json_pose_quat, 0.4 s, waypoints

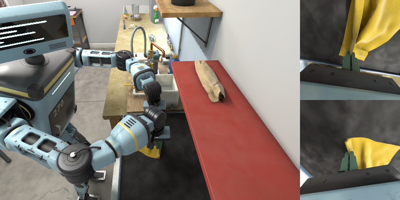R 594 -138 40, 12 2 -99, -99 -3 -12, 2. L 573 36 35, 13 1 -99, -99 -2 -13, 2. Base. Camera 590 -599 746, -6 74 -67, 100 9 0
{"right": {"position": [0.594, -0.138, 0.040], "rotation": [0.049, -0.715, 0.696, -0.037], "gripper": 0.002}, "left": {"position": [0.573, 0.036, 0.035], "rotation": [0.051, -0.713, 0.698, -0.044], "gripper": 0.002}, "base": [0.000, 0.000, 0.000]}

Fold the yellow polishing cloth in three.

{"right": {"position": [0.576, -0.137, 0.044], "rotation": [0.037, -0.681, 0.731, -0.025], "gripper": 0.005}, "left": {"position": [0.576, 0.037, 0.036], "rotation": [0.038, -0.679, 0.732, -0.031], "gripper": 0.000}}
